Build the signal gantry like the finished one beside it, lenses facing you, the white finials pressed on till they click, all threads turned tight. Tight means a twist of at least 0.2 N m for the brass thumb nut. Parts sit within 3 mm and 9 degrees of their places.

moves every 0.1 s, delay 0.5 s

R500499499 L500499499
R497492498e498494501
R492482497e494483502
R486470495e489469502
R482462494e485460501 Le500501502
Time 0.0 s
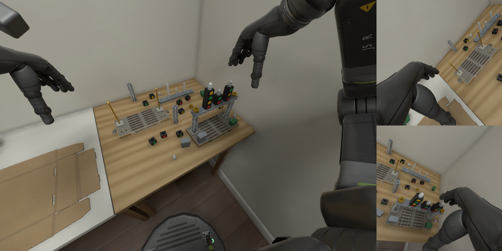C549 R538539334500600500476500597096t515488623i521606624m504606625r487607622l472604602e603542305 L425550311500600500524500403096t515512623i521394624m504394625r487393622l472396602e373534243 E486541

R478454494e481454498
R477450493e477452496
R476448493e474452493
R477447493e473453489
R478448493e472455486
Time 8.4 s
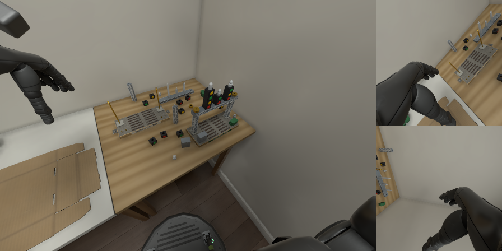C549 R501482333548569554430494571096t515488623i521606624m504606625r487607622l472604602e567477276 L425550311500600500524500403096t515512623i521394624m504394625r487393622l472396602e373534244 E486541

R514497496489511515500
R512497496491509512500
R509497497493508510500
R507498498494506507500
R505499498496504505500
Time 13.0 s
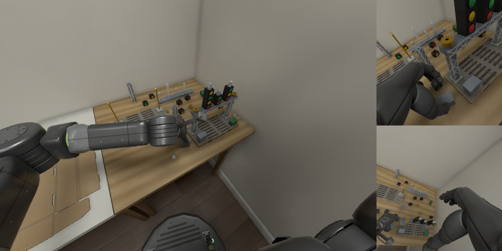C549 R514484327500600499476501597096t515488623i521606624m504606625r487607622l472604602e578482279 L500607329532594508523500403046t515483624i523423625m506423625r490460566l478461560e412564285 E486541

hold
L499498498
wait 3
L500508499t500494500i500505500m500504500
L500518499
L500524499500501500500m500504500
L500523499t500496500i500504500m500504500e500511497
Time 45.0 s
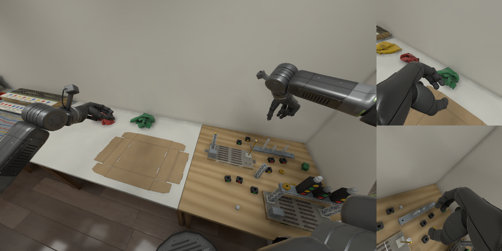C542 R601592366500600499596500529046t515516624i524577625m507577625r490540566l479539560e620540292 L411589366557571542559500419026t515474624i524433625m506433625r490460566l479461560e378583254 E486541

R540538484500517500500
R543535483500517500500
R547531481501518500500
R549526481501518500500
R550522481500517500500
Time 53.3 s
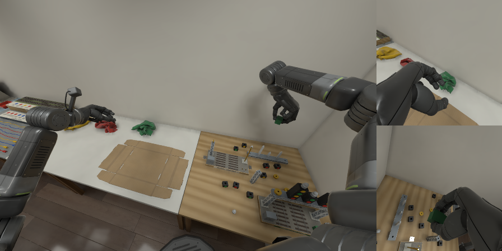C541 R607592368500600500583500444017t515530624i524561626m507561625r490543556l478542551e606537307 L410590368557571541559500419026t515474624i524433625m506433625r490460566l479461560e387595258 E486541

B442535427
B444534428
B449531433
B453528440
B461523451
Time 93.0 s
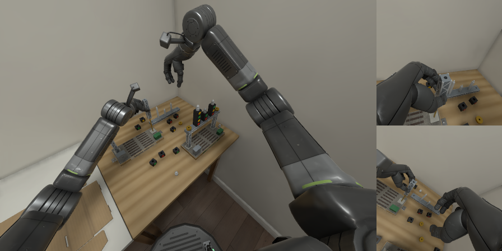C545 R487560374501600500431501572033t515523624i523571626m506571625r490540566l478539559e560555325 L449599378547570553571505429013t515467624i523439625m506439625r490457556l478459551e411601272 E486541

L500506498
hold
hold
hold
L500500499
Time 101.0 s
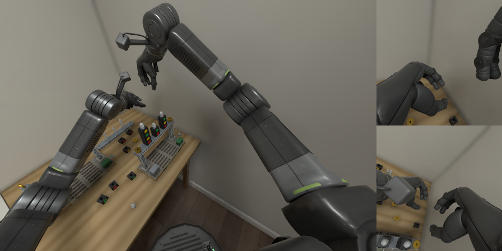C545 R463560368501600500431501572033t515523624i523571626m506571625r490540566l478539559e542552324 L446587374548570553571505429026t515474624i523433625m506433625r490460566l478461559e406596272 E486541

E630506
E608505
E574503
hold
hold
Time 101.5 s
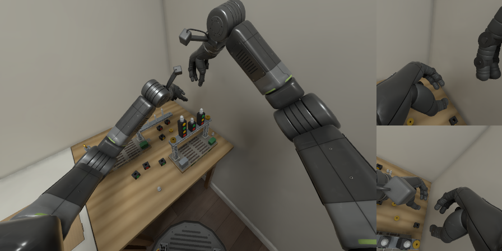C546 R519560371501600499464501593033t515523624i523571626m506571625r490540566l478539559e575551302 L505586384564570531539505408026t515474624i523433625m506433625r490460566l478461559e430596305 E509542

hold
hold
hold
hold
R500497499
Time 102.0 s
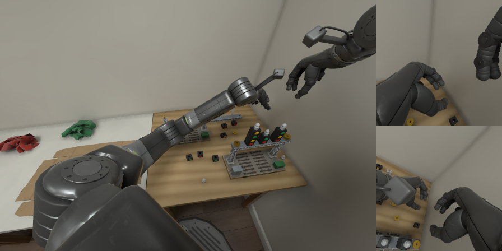C546 R588559343500600499515501599033t515523624i523571626m506571625r490540566l478539559e601551255 L582586361571570494487505401026t515474624i523433625m506433625r490460566l478461559e478595331 E539543

R499489499
R499478498
R499467498
R499459498
R499453499
R500450499
R500451499
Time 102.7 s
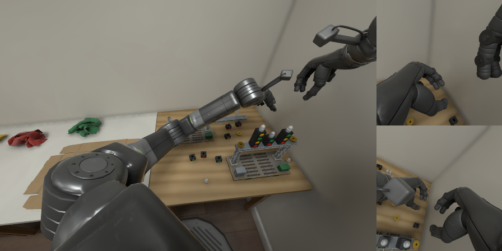C546 R590558342500600499518501598033t515523624i523571626m506571625r490540566l478539559e601550253 L585586359571570493485505401026t515474624i523433625m506433625r490460566l478461559e480596331 E540543

R499459498
R499475498
hold
R501499499
hold
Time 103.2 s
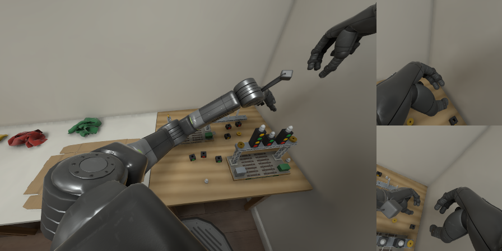C546 R590538342500600499518501598033t515523624i523571626m506571625r490540566l478539559e596535256 L585586359571570493485505401026t515474624i523433625m506433625r490460566l478461559e480596331 E540543

hold
L495504505500499504500t500506500i500493500m500494500
L491511512500498508500t500511500i500488500m500488500
L487518519500496512500t500515500i500485500m500485500
L484521523500495515500m500489500
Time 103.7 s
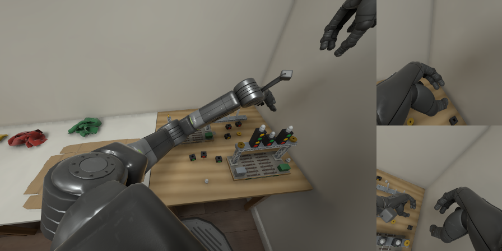C546 R590527342500600499517501598033t515523624i523571626m506571625r490540566l478539559e591526257 L585586359571570493485505401026t515474624i523433625m506433625r490460566l478461559e480596331 E540543

L481523528500495517500
L480523530500495517500
L479521530500495517500
L478520531500494518500
L479518531500494518500
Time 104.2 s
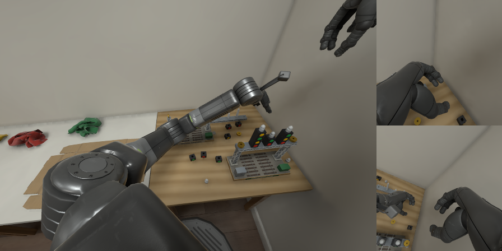C546 R590527342500600499517501598033t515523624i523571626m506571625r490540566l478539559e591526257 L582591364564577494487504401047t515484624i523422625m506422625r490460566l478461559e479594332 E540543

L479520532500495518500e508483506
L480520531500495517500
L480522530500495517500
L484523524500495516500
L487522519501496514500
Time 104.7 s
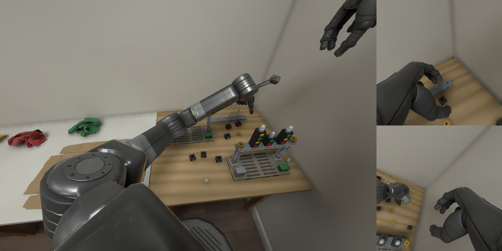C546 R590527342500600499517501598033t515523624i523571626m506571625r490540566l478539559e591526257 L570603380538592499496500400058t515490624i523417625m506417625r490460566l478461559e480589335 E540543

L492520512501497509500
L495517506501498505500
L498510501
L500503499
hold
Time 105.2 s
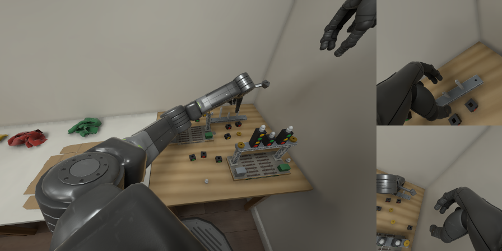C546 R590527342500600499517501598033t515523624i523571626m506571625r490540566l478539559e591526257 L559615395509600500505499400058t515490624i523417625m506417625r490460566l478461559e485582337 E540543

hold
hold
hold
hold
L500498498
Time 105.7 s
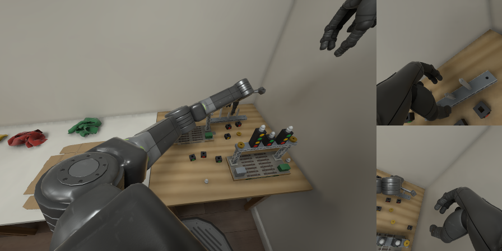C546 R590527341500600499517501598033t515523624i523571626m506571625r490540566l478539559e591526257 L556623399500600500508500400058t515490624i523417625m506417625r490460566l478461559e489582335 E540543

hold
L500498498
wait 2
L500510499t500493500i500506501m500505500
L500521500
L500528500500499500500i500505500m500505500
L501526501t500496500i500506500m500505500
L501526500t500496500i500505500m500505500
L500524499i500505500m500505500
L499518499t500496500i500506500m500505500
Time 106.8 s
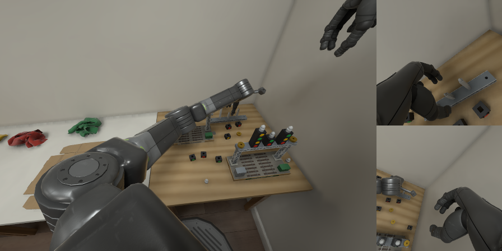C546 R590527342500600499517501598033t515523624i523571626m506571625r490540566l478539559e591526257 L557624399500600501508501400056t515489624i523418625m506418625r490460566l478461559e489582335 E540543

L500510499t500496500i500506500m500505500
Lt500496500i500506500m500505500
L500501498t500495500i500506500m500505500
Lt500495500i500506500m500505500
Lt500500499i500501500m500505500
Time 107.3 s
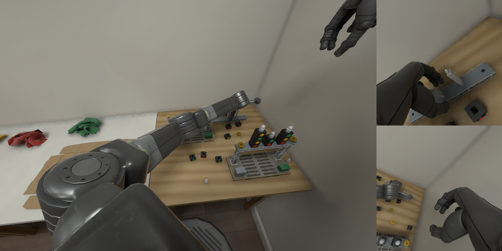C546 R590527342500600499517501598033t515523624i523571626m506571625r490540566l478539559e591526257 L557639400500600500509500400039t515481624i523428626m506426625r490460566l478461559e491586332 E540543

L499499499t500501500i500500499m500505500
Lt501491498i499506498m500502499
Lt502477495i499512497m499506497r500499498l501500498
Lt503467489i498516495m499511494r500500497
Lt503466488i498517494m499513494r500500497l501499497
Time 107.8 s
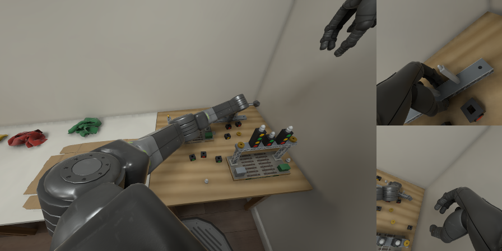C546 R590527342500600499517501598033t515523624i523571626m506571625r490540566l478539559e591526257 L557642400500600501509501400027t515477625i524435626m506434625r490460566l478461559e492587331 E540543

L499492499i497518494r500500497
L499481499r500500497l501500498
L497466497t504468488r500500497l500500498e491490509
L492455495r500500497l500500498e485489513
L485448493e480489515
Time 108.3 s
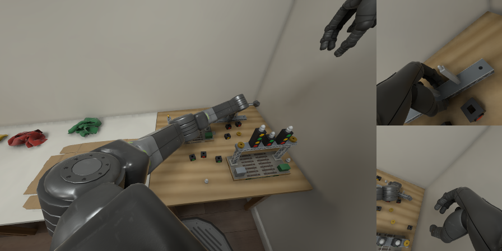C546 R590527342500600499517501598033t515523624i523571626m506571625r490540566l478539559e591526257 L557642400500600500509500400024t515476624i524436626m506436625r490459564l479461558e492587331 E540543

L481445491m500514494r500499497l500499498
L479443490
L477444489
L474445488r499499499l500499498
L471448486
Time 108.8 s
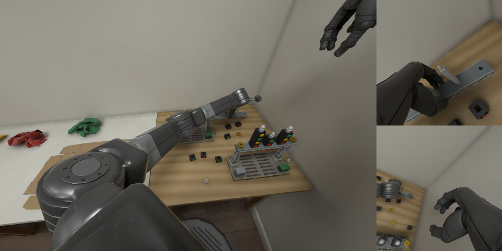C546 R590527341500600499517501598033t515523624i523571626m506571625r490540566l478539559e591526256 L555631399500600501509501400024t514475624i524436626m506436625r490460560l479460554e487585334 E540543

L466452485e474486510
L460458483r500499499
L454468480
L449480478
L447490477e445494501
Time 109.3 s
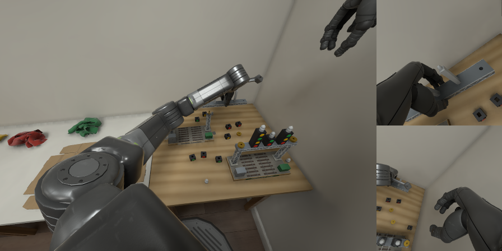C546 R590527341500600499517501598033t515523624i523571626m506571625r490540566l478539559e591526257 L544604394500600501509501400024t514475624i524436626m507436625r490459557l479459552e476579340 E540543

L445496477e435483499
L447502477e433477494
L450511478e437484487
L462520483e449494484
L481526491t505468489i497519493r500499500e471502488
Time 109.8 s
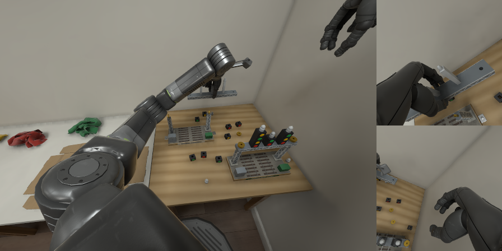C546 R590527341500600499517501598033t515523624i523571626m506571625r490540566l478539559e591526257 L523586386501600501509501400024t514475624i524436626m507436625r490458556l478458551e458576344 E540543

L494527496
L500523498
L500514499
hold
hold
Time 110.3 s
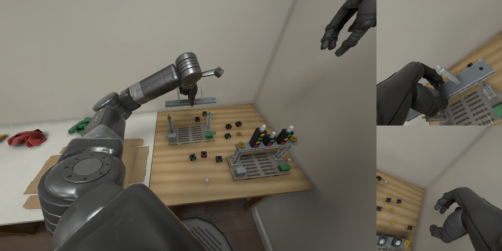C546 R590527341500600499517501598033t515523624i523571626m506571625r490540566l478539559e591526257 L499590376500600501509501400024t514475624i524436626m507436625r490458556l478458551e428569339 E540543

hold
hold
hold
L501500499500499500500
L501501498500498500500
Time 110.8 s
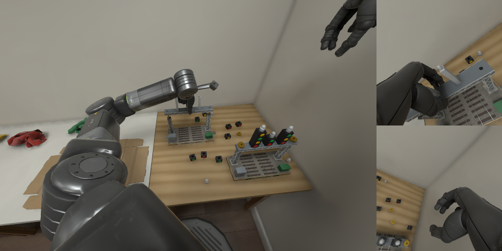C546 R590527342500600499517501598033t515523624i523571626m506571625r490540566l478539559e591526256 L497600375500600500509500400024t515475624i524436626m507436625r490457556l478458551e423571337 E540543

L501503498500498501500
L501503498
L500504499
L500504499
L499504499
L500504498
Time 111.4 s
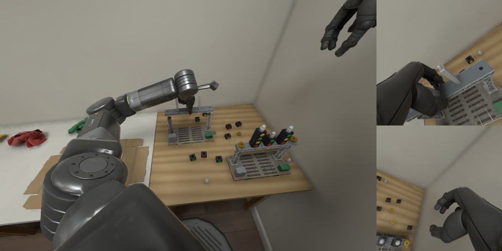C546 R590527342500600499517501598033t515523624i523571626m506571625r490540566l478539559e591526257 L497601375500600500510500401024t515475624i524436626m507436625r490457556l478458551e424572337 E540543

L500504498
L501504499
L500504499
L500504499
L500503498
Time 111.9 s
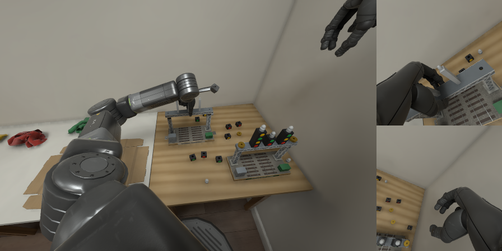C546 R590527342500600499517501598033t515523624i523571626m506571625r490540566l478539559e591526257 L497604375499600500511500401024t515475624i524436626m507436625r490457556l478458551e424573337 E540543

L500501498t506468488
hold
hold
Lt504474492i498516495m499511496
Lt501490498i499506498m500504498
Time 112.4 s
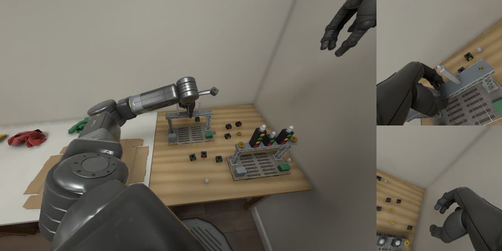C546 R590527342500600499517501598033t515523624i523571626m506571625r490540566l478539559e591526257 L497607375499600500511500401024t515475624i524436626m507436625r490457556l478458551e424574336 E540543

L500498498t500501500i500499500m500499500
Lt500501500m500499500
Lt500501500i500498500m500498500
L500497498t500502500i500498500m500498500
L500487498t500504500i499494500m500495500r500501501l500500501
L501475499501502500500t500508500i499489500m500491500r500502503l500501504
L501464499501509500500t500506500m500491500r500503504l501503504
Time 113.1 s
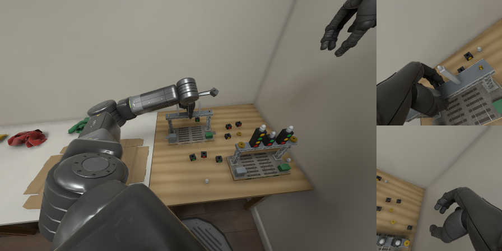C546 R590527342500600499517501598033t515523624i523571626m506571625r490540566l478539559e591526257 L497607375499600500511500401027t515477625i524435626m507434625r490457556l478458551e424574336 E540543

L501458498500516500500r500502506l501502505
L501455498500520500500l500500503
L504455498500521500500m499499500r500501503l500500503
L510458496500521500500r500500502e502486504
L517462494500521500500t500499500r500500502l500500502
L527473491500521500500
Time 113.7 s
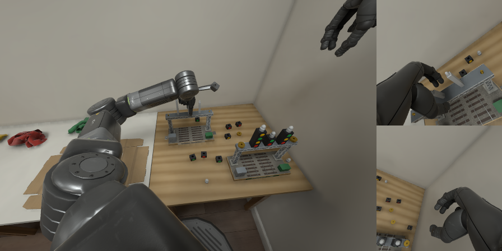C546 R590527342500600499517501598033t515523624i523571626m506571625r490540566l478539559e591526257 L498599374499600501506501400044t515484625i523424626m507425625r490459559l478460554e424571337 E540543

L536484489500521500500r500500502
L541495487500521500500l501500501
L541502487500521500500
L540509487500521499500
L538514488500521499500
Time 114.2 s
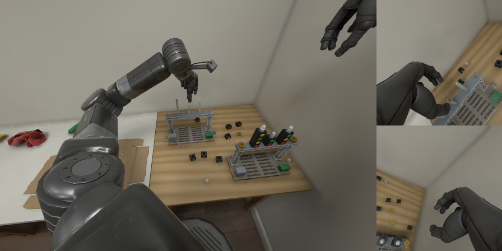C546 R590527342500600499517501598033t515523624i523571626m506571625r490540566l478539559e591526257 L501578373500600501470501404047t515485625i523422626m506422625r490460564l478461558e424564339 E540543

L536520488500521500500
L534523488500521500500
L534525489500521500500
L533525489500520499500
L532526489500520499500
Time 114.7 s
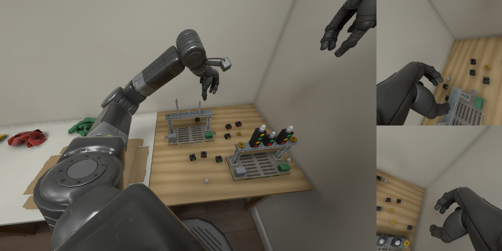C546 R590527342500600499518501598033t515523624i523571626m506571625r490540566l478539559e591526257 L520576368500600501438500422047t515484625i523422626m506422625r490460566l479461560e437567343 E540543

L532526490500521500500
L531526490500521500500
L531527489500521500500
L531528490500520499500
L531528490500521499500
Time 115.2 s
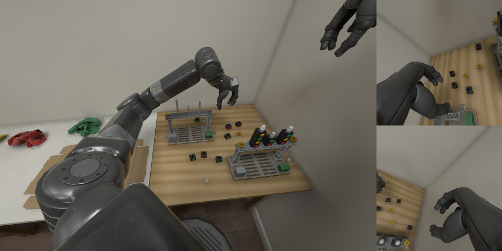C546 R590527342500600499517501598033t515523624i523571626m506571625r490540566l478539559e591526257 L538588363500600500413500450047t515484625i523422626m506422625r490460566l479461560e447574344 E540543

L529528490500521499500
L529529490501521500500
L528530491501520500500
L528529491500520500500
L526530491500520500500
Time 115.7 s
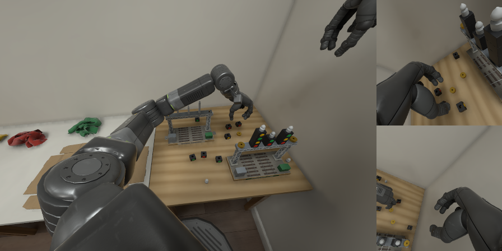C546 R590527342500600499517501598033t515523624i523571626m506571625r490540566l478539559e591526257 L555603358500600500401500485047t515484625i523422626m506422625r490460566l479461560e459580342 E540543

L523528492501519499500
L516527494501514499500
L509522496500508500500
L503513498500503500500
hold
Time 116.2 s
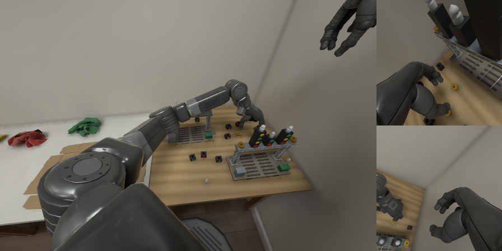C546 R590527342500600499517501598033t515523624i523571626m506571625r490540566l478539559e591526257 L569618354499600500402500522047t515484625i523422626m506422625r490460566l479461560e475585339 E540543

hold
hold
hold
L500508499t500495500i500507500m500505500
L501516498
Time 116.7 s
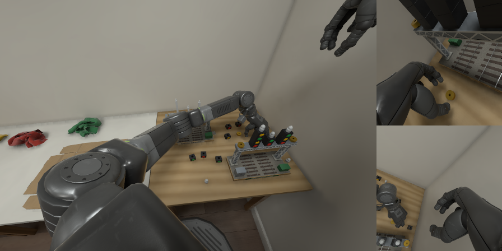C546 R590527342500600499517501598033t515523624i523571626m506571625r490540566l478539559e590526257 L577631352500600499409500542047t515484625i523422626m506422625r490460566l479461560e486587334 E540543

L501521498t500495500i500507500m500505500
L501518498t500495500i500508500m500505500e503503497
L499515498t500495500i500508500m500505500
L499509500t500495500i500508499m500505500
Lt500495500i500508499m500505500
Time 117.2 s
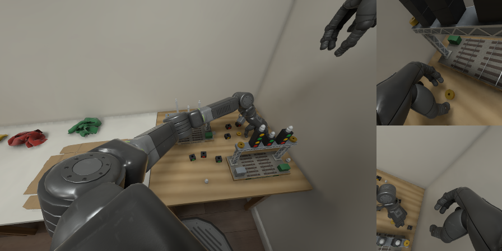C546 R590527342500600499517501598033t515523624i523571626m506571625r490540566l478539559e591526257 L577633352500600500409500541041t515482625i523426626m506425626r490460566l479461560e486587334 E540543

L500500499t500495500i500507500m500505500
Lt500499500i500501500m500505500
Lm500505499
Li500499499m500505500
Lt501497499i500502499m500500499
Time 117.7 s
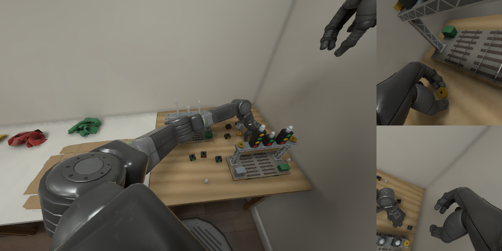C546 R590527342500600499517501598033t515523624i523571626m506571625r490540566l478539559e591526257 L577641352500600500409500541024t515475625i523438626m506433626r490460566l479461560e487590332 E540543

Lt501491498i500505499m500502499r500499499l500500499
Lt501486497i499507499m500503498r500500497l500500497
Lt501484496i498508498m500506498
L500493499t501486496r500500497l501500497
L500482499m500507497r500500497l501499498
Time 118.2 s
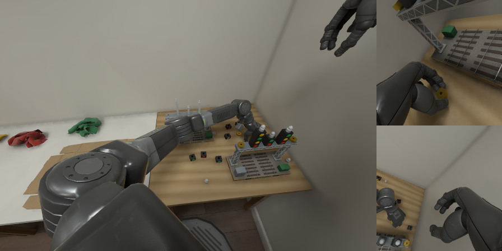C546 R590527342500600499517501598033t515523624i523571626m506571625r490540566l478539559e591526257 L577641352500600500409500541020t515475625i524439626m506439626r490460566l479461560e487590332 E540543

L494472502500496500500i499508497r500500497l501499498
L483466506500489500500r500500497l500500498
L473465511500484500500
L468464513500481500500r500500497l500500498
L466466514500481500500
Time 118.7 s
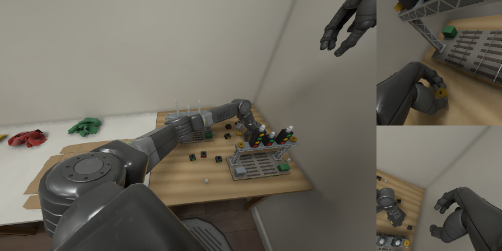C546 R590527342500600499517501598033t515523624i523571626m506571625r490540566l478539559e591526257 L577640352500600500409500541017t515472624i524440626m506438625r490460563l479460556e487590332 E540543

L465468514500481500500
L464470515500481501500t502486497r499499499l500499498
L463470515500480501500
L462471516500480500500
L462472516500480500500r500499499l500499499
